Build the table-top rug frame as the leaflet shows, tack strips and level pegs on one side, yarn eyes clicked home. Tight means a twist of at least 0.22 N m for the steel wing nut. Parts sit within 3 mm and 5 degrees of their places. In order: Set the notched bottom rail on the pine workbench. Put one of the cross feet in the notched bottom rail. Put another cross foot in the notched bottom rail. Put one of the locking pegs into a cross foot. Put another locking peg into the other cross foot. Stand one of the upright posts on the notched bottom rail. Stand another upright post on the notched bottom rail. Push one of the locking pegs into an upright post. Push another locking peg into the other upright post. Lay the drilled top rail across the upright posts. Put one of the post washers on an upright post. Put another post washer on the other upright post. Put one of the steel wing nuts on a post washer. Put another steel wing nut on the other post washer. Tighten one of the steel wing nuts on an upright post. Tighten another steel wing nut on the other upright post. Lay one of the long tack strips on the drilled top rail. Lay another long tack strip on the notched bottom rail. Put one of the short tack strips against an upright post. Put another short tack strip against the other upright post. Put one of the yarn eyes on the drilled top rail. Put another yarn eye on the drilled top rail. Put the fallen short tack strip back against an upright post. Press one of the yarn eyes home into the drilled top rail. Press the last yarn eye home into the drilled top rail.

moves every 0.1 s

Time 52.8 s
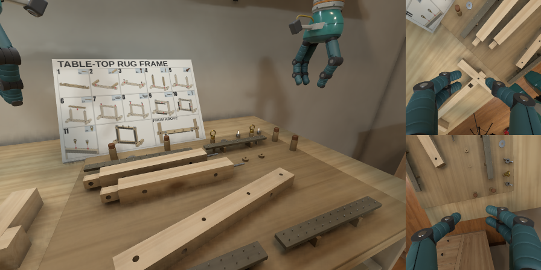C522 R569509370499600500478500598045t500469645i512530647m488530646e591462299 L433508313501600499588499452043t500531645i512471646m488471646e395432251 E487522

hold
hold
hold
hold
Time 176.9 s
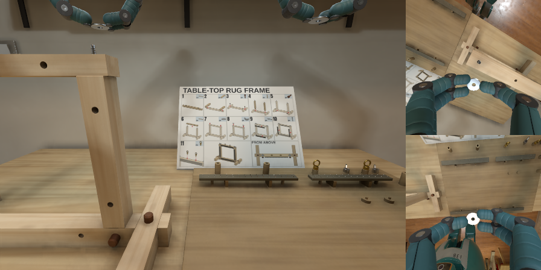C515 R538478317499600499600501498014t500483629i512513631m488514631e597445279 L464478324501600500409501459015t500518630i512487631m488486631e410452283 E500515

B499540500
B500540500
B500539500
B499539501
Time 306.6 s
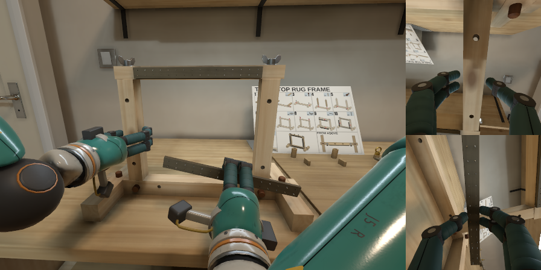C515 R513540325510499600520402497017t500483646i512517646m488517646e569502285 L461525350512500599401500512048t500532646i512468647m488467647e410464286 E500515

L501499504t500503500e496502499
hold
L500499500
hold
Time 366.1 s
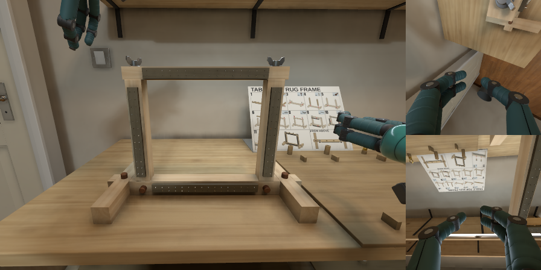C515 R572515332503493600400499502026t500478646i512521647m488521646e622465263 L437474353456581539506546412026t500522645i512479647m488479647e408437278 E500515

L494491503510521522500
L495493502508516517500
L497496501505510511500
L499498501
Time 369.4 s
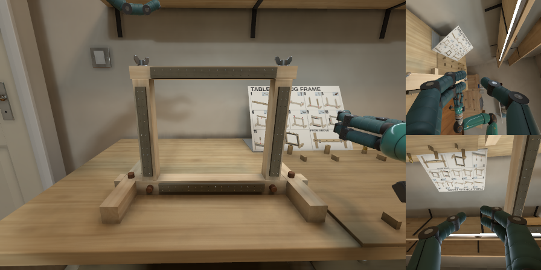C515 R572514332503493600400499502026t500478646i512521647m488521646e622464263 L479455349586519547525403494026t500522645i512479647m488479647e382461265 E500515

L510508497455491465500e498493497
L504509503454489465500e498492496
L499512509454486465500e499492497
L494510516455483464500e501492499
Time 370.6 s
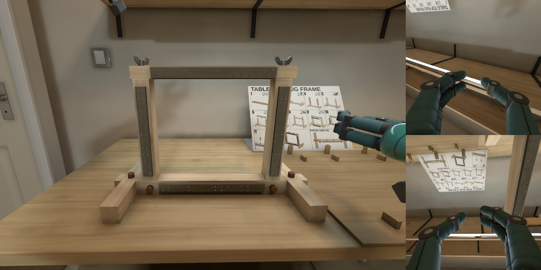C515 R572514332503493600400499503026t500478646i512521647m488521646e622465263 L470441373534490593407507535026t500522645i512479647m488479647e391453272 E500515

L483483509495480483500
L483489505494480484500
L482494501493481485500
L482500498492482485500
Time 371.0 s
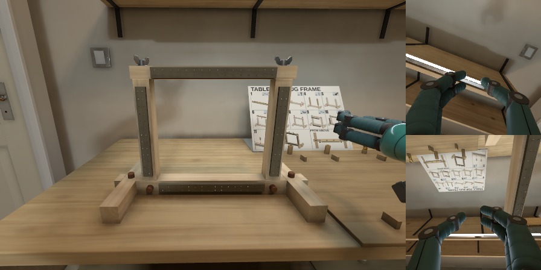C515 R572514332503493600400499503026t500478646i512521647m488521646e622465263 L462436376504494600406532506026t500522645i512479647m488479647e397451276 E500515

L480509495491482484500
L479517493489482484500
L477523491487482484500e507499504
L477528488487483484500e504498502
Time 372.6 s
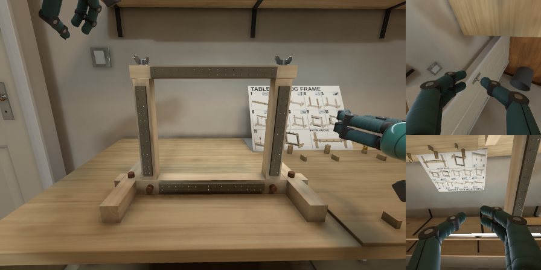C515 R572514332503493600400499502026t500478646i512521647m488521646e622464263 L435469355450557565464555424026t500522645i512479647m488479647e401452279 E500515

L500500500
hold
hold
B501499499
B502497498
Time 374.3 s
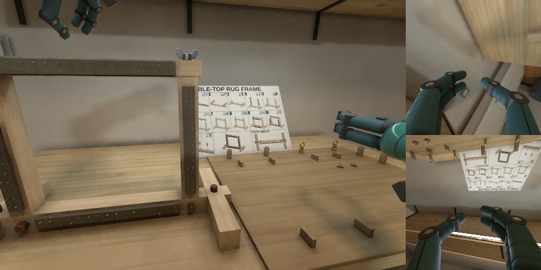C515 R572514332503493600400499502026t500478646i512521647m488521646e622464263 L435469355450557565464554424026t500522645i512479647m488479647e401452279 E500515

B528463467
B529462466
B530461465
B530460464
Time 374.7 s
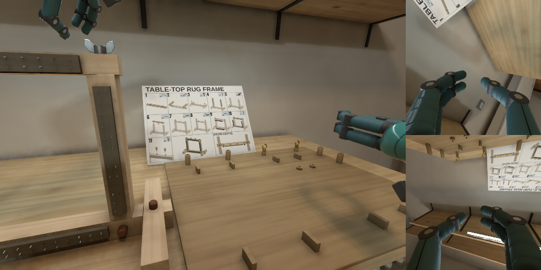C515 R572514332503493600400499502026t500478646i512521647m488521646e619464263 L435469355449557565464554424026t500522645i512479647m488479647e398452276 E500515

B530459464
B531459464
B531460464
B530461464
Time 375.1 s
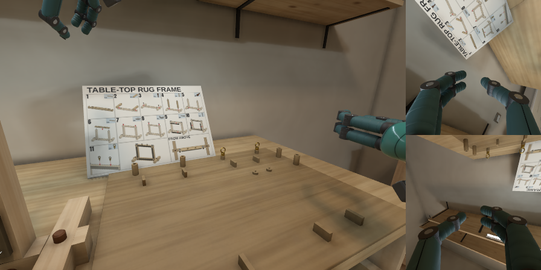C516 R572514332503493600400499502026t500478646i512521647m488521646e619464263 L435469355449557565464554424026t500522645i512479647m488479647e398452276 E500515

B529462465
B528463467
B528463468
B527465469
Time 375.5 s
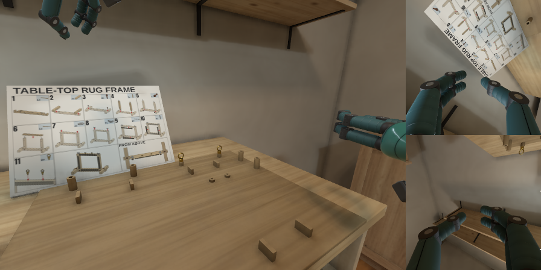C515 R572514332502493600400499502026t500478646i512521647m488521646e622464263 L435469355449557565464554424026t500522645i512479647m488479647e401452279 E500515

B526467470
B524469472
L499500499 B522471474
B520474476
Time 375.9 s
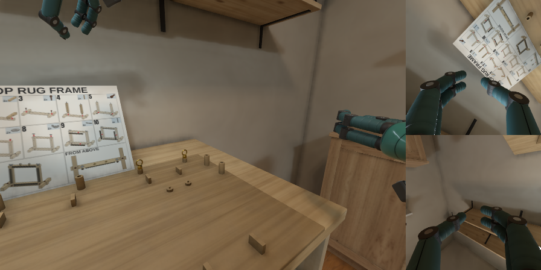C516 R572514332502493600400499502026t500478646i512521647m488521646e620464263 L435469355449557565464554424026t500522645i512479647m488479647e399452277 E500515

B518476478
B516479481
B514482484
B512485487
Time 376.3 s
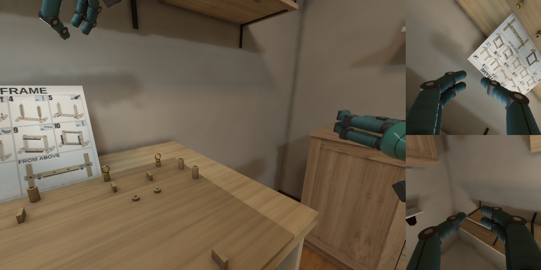C516 R572514332502493600400499502026t500478646i512521647m488521646e621464263 L435469355449557565464554424026t500522645i512479647m488479647e400452278 E500515

B510489489
B507492492
B504495495
hold
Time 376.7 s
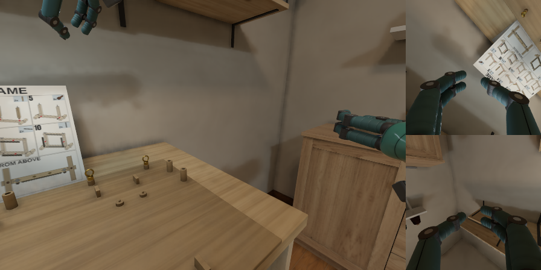C516 R572514332502493600400499502026t500478646i512521647m488521646e622464263 L435469355449557565464554424026t500522645i512479647m488479647e401452279 E500515

hold
hold
hold
hold
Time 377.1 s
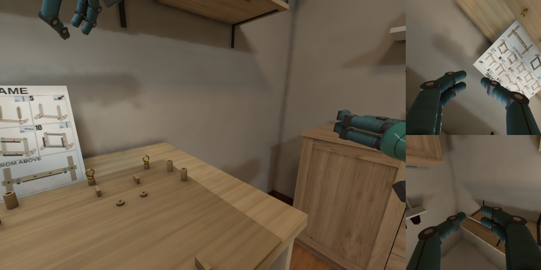C515 R572514332503493600400499502026t500478646i512521647m488521646e622464263 L435469355450557565464555424026t500522645i512479647m488479647e401452279 E500515

hold
hold
hold
L499514501498496495500
L498530501495491490500e503507504
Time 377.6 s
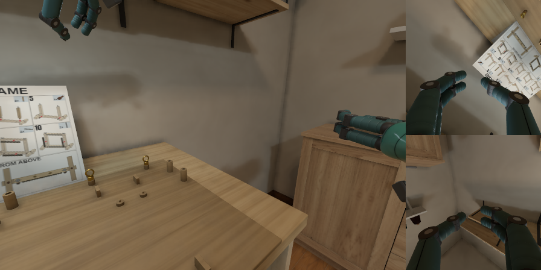C515 R572514332503493600400499502026t500478646i512521647m488521646e622464263 L434471355450559563468555423026t500522645i512479647m488479647e401453280 E500515

L496544502492486486500e505509505
L495550503492484482500e504517506
L495554503491483481500e503525505
L495557502491483481500e503528505
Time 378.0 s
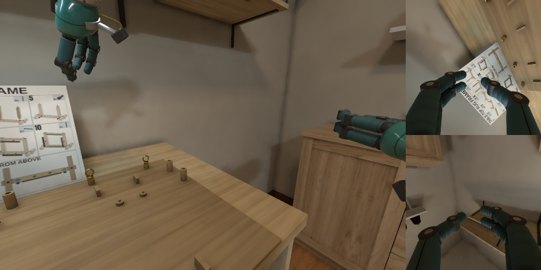C515 R572514332503493600400499502026t500478646i512521647m488521646e622464263 L433493355454578543500548412026t500522645i512479647m488479647e403460282 E500515

L495555502491482481500e502527503
L494557502491482481500e502528503
L494556503491483480500
L494555503491483481500
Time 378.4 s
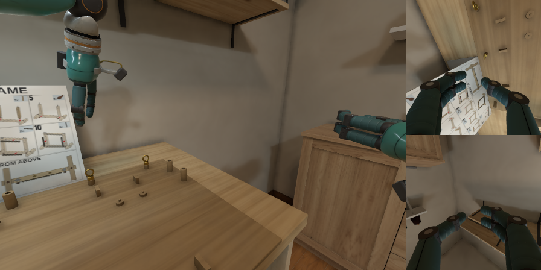C515 R572514332503493600400499502026t500478646i512521647m488521646e622464263 L431518356471594520535530411026t500522645i512479647m488479647e404472283 E500515

L494556503491483481500
L495555502492484481500
L495547502493486484500
L495536501494489488500
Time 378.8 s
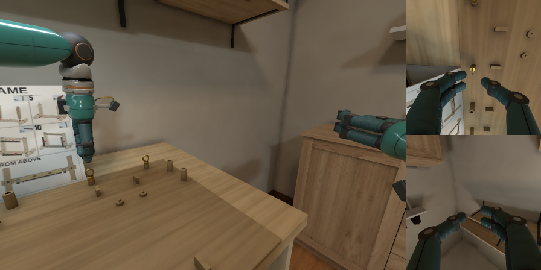C515 R572514332503493600400499502026t500478646i512521647m488521646e622464263 L429541356495600503561505421026t500522645i512479647m488479647e408484284 E500515

L497519501497494493500
hold
L500500500
hold
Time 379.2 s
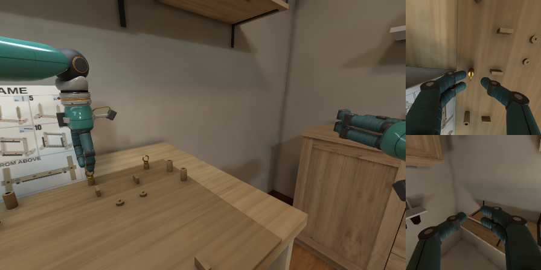C515 R572514332503493600400499502026t500478646i512521647m488521646e622464263 L428546357501600500565499424026t500522645i512479647m488479647e409487284 E500515

hold
hold
L500507501500502500500
L499515502500504500500
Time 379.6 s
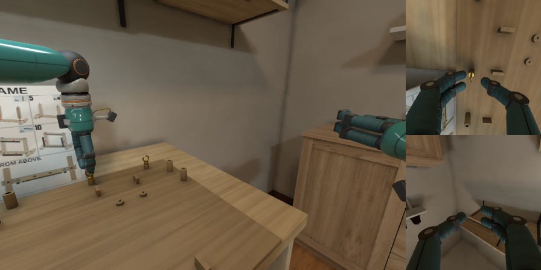C515 R572514332503493600400499502026t500478646i512521647m488521646e622464263 L428548357501600500564499423026t500522645i512479647m488479647e409487284 E500515

L500518501
L500514501
L500510500
L500507500
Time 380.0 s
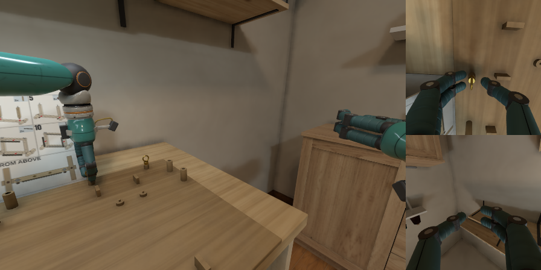C515 R572514332503493600400499502026t500478646i512521647m488521646e622464263 L428554357501600500563499422026t500522645i512479647m488479647e411490284 E500515

L500504500
hold
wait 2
Lt500495500i500506500m500506500
hold
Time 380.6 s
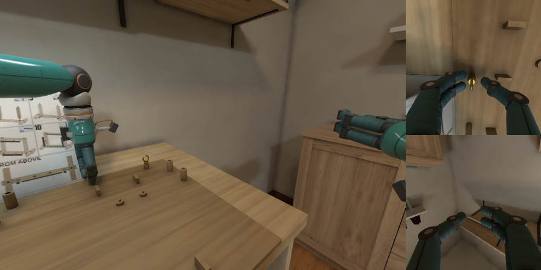C515 R572514332503493600400499502026t500478646i512521647m488521646e622464263 L428555357501600500563499422024t500521645i512480647m488480647e411490284 E500515

Lt500495500i500506500m500506500
Lt500495500i500506500m500506500
Lt500495500i500506500m500506500
Lt500495500i500506499m500506499
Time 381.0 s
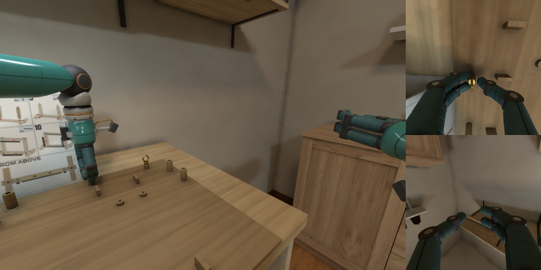C515 R572514332503493600400499502026t500478646i512521647m488521646e622464263 L428555357501600500563499422010t500514645i512488647m488488647e411490284 E500515

Lt500495500i500506499m500506499
Lt500499500i500506500m500501500
Lt500498499i500501499m500502499
Lt500495497i500503498m500505498
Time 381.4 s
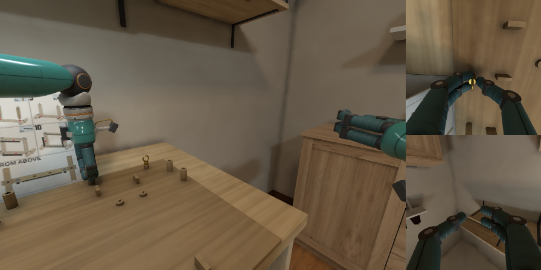C515 R572514332503493600400499502026t500478646i512521647m488521646e622464263 L428555357501600500563499422005t500513646i512492647m488490647e411490284 E500515

Lt500493497
Lm500505498
L500499500i500504499m500506498
L500496500
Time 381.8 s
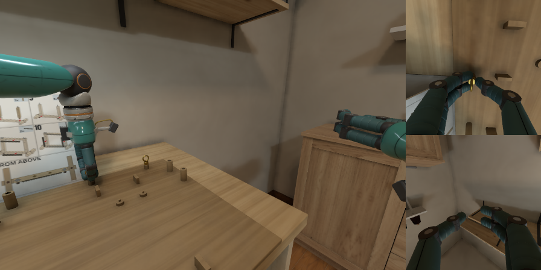C515 R572514332503493600400499502026t500478646i512521647m488521646e622464263 L428555357501600500563499422004t500511645i512491646m488490647e411490284 E500515

L500490500t500495498i500504498
L500484500
L500478500
L500474500e495485501
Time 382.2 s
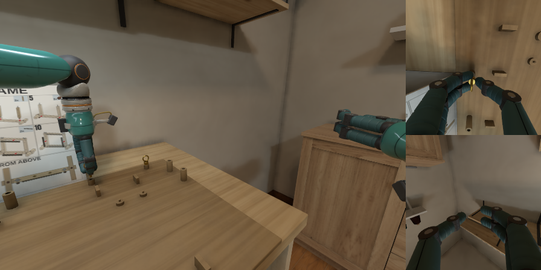C515 R572514332503493600400499502026t500478646i512521647m488521646e622464263 L428550357501600500563499422003t500511645i512492646m488490647e410488284 E500515

L501466500e495480501
L503456500
L505446500
L509442500500501500500
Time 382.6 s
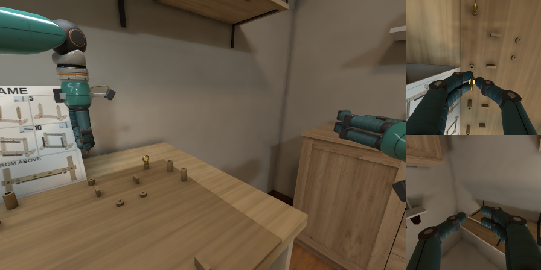C515 R572514332503493600400499502026t500478646i512521647m488521646e622464263 L429533357501600500563500422003t500511645i512492646m488491647e409478285 E500515

L509446500
L507456500
L504471500
L502487500
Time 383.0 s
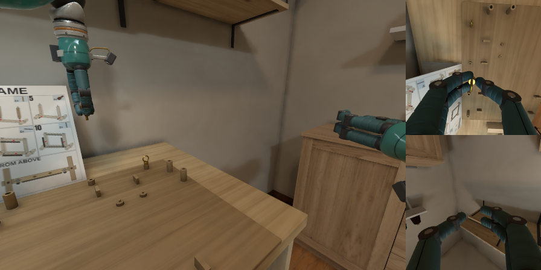C515 R572514332503493600400499502026t500478646i512521647m488521646e622464263 L432511357501600501562500421003t500511645i512492646m488491647e411469287 E500515

hold
L500500500
hold
B500500502
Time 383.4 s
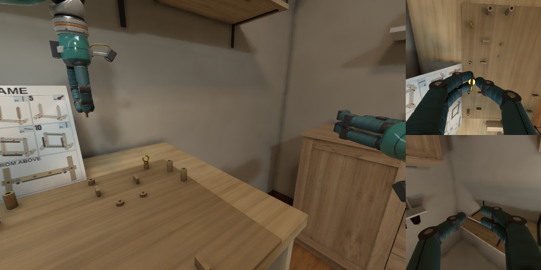C515 R572514332503493600400499502026t500478646i512521647m488521646e622464263 L433510357501600500562500421003t500511645i512492646m488491647e412468287 E500515

B500501509
B500501519
B499501530
B499502539
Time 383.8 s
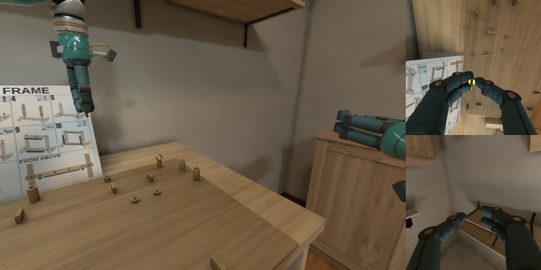C516 R572514332503493600400499502026t500478646i512521647m488521646e623464261 L432510357501600500562500421003t500511645i512492646m488491647e413468288 E500515

B499502548
B499503555
B499503562
B499503569
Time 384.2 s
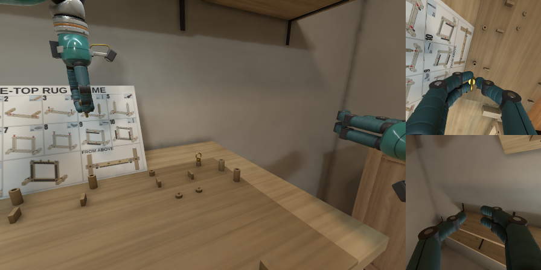C515 R572514332503493600400499502026t500478646i512521647m488521646e622464263 L433510357501600500562500421003t500511645i512492646m488491647e411468287 E500515

B499503573
B499504577
B498504579
B498504580
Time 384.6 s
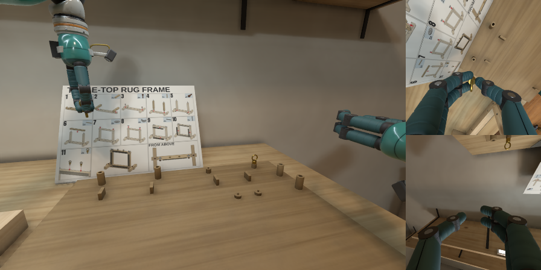C516 R572514332503493600400499502026t500478646i512521647m488521646e624464259 L432510357501600500562500421003t500511645i512492646m488491647e414468289 E500515

B499504579
B499504578
B498503575
B498503571
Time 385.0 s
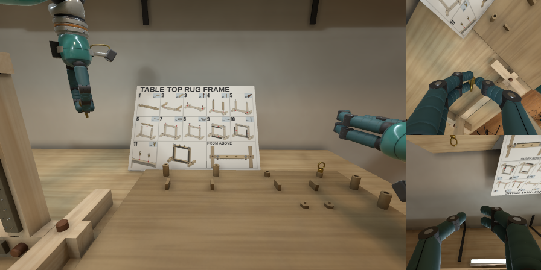C516 R572514332503493600400499503026t500478646i512521647m488521646e622464263 L433510357501600500562500421003t500511645i512492646m488491647e412468286 E500515

B499503565
B499503558
B499502551
B499502543
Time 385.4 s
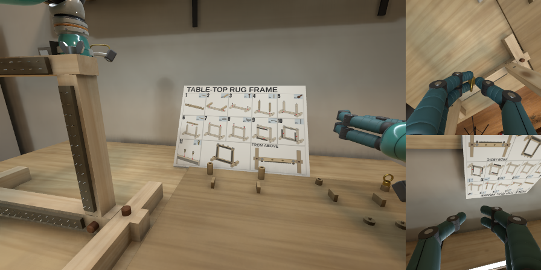C516 R572514332503493600400499503026t500478646i512521647m488521646e622464263 L433510357501600500562500421003t500511645i512492646m488491647e412468286 E500515

B500502534
B500501524
Li500503499m500506497 B500501514
hold
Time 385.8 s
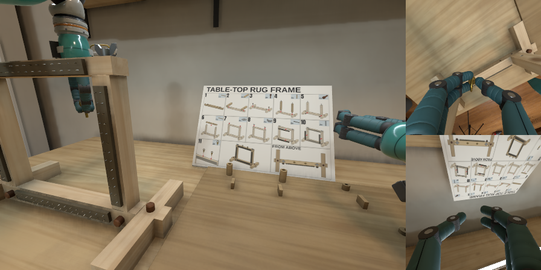C516 R572514332503493600400499503026t500478646i512521647m488521646e622464263 L432510357501600500562500421003t500511645i512492646m488491647e412468287 E500515

L500500500500500501500
L500500500
hold
hold
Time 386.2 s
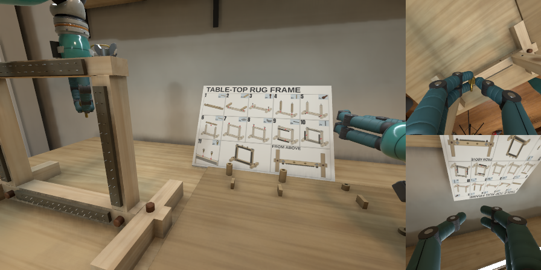C515 R572514332503493600400499502026t500478646i512521647m488521646e622464263 L432510357500600500562500421003t500511645i512492646m488491646e412468287 E500515

R507504501498509499500
R515509503495518499500
R521514505492526500500 Lm500507497
R525516506490532501500e480512521 Lt500494498i500504499
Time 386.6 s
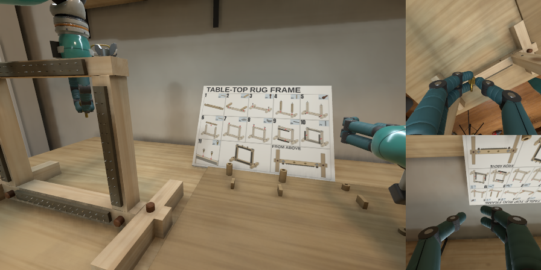C515 R580519334532502595405501532026t500478646i512521647m488521646e619468267 L432510357500600500562500421003t500511645i512492646m488491646e412468287 E500515

R527517506488534505500e479511520
R527516507488534509500
R527516506488532512500
R527515506488530515500
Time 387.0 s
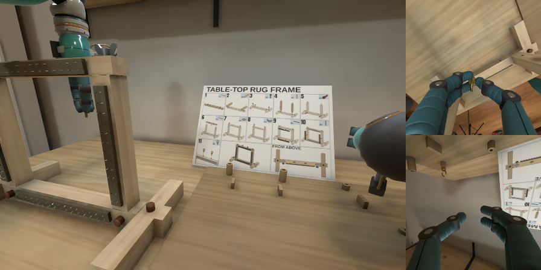C515 R593526336570525567431499573026t500478646i512521647m488521646e612472274 L432510357500600500562500421003t500511645i512492646m488491646e412468287 E500515

R527515506488529519500
R527515506489527522500
R527514506490525524500e504497497
R528514506491524526500e506495495
